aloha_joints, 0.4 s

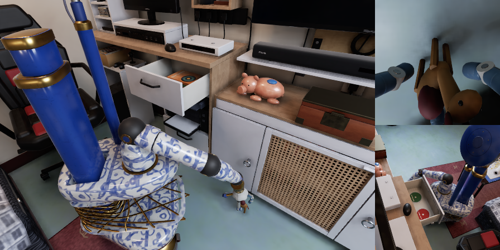R joints 20 111 41 58 -105 29 5, 594 38 68, 26 -1 -97, 52 84 13, 65, tips 0 -39 147, 35 20 147, -35 20 146. Torso joints 149. Camera 258 -631 1200, 4 80 -60, 100 -8 -5
[0.346, 1.931, 0.715, 1.010, -1.832, 0.497, 0.096, 0.45, 0.000, -0.039, 0.147, 0.035, 0.020, 0.147, -0.035, 0.020, 0.146, 0.149]

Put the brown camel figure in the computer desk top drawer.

[0.339, 1.935, 0.707, 0.999, -1.828, 0.490, 0.097, 0.35, 0.000, -0.030, 0.147, 0.029, 0.016, 0.147, -0.029, 0.017, 0.147, 0.149]
